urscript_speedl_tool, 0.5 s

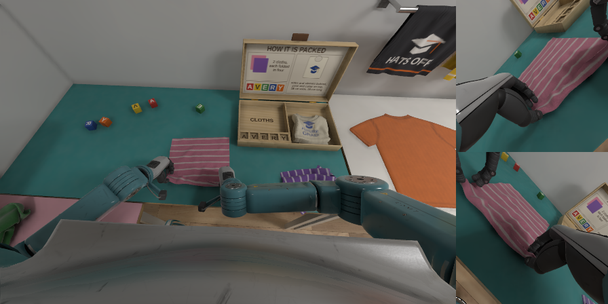R -10 617 213, -1 100 0, -8 0 100, 0, tips 15 44 122, 21 56 124, 4 54 124. L -225 606 246, 1 100 0, -17 0 -99, 18, tips 15 -30 124, 21 -64 125, 4 -63 125. Base. Head 3 60. Camera 1419, 0 87 50, 100 0 0

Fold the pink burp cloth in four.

speedl(in_tool([0.000, 0.000, 0.000, 0.00, 0.00, 0.00]), a=5) # right
rq_move(255) # right
set_thumb([0.000, 0.000, 0.000]) # right
set_index([0.000, 0.000, 0.000]) # right
set_middle([0.000, 0.000, 0.000]) # right
speedl(in_tool([-0.005, -0.004, -0.051, 0.00, 0.00, -0.08]), a=5) # left
rq_move(176) # left
set_thumb([0.000, 0.000, 0.000]) # left
set_index([0.000, 0.000, 0.000]) # left
set_middle([0.000, -0.003, 0.000]) # left
set_base([0.000, 0.000, 0.000])
set_head([0.00, 0.00])
